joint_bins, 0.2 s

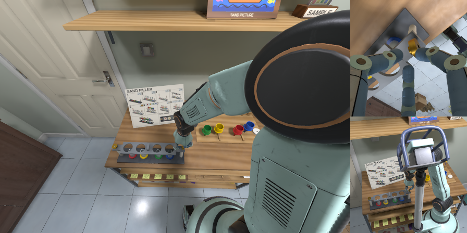R joints -27 17 129 -4 27 -163, 340 175 175, 5 2 -100, -97 -24 -6, 20, tips 0 -17 146, 16 10 147, -15 9 147. Torso joints 320. Base. Head 0 50. Camera 45 210 768, 64 0 -76, 0 -100 0

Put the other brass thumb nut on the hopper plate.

129 125 134 131 118 125 34 128 128 128 128 128 128 128 128 128 128 128 128 128 128 128
